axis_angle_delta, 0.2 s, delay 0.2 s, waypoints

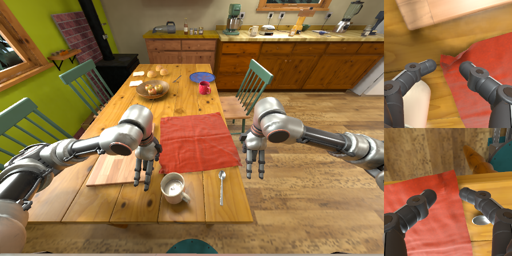R 450 -238 832, 0 0 -100, -100 1 0, 26, tips 0 -23 145, 23 103 129, 0 21 146, -23 103 129. L 409 158 833, 0 0 -100, 97 -25 0, 27, tips 0 23 145, 23 -96 135, 0 -22 147, -23 -103 129. Base. Head 0 45. Camera 132 0 1314, 71 0 -71, 0 -100 0

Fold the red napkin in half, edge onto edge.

right position: 0.6 0.1 0.6; rotation: -0.02 -0.41 -0.91 0.2; thumb: 0.0 0.0 0.0; index: 0.0 -0.1 0.0; middle: 0.0 0.1 0.0; ring: 0.0 -0.1 0.0
left position: 0.4 0.0 0.6; rotation: 0.00 0.00 1.00 2.0; gripper: 2.6; thumb: 0.0 0.0 0.0; index: 0.0 -0.4 -0.4; middle: 0.0 0.0 0.0; ring: 0.0 0.0 0.0
base: 0.0 0.0 0.0
head: -0.4 0.3
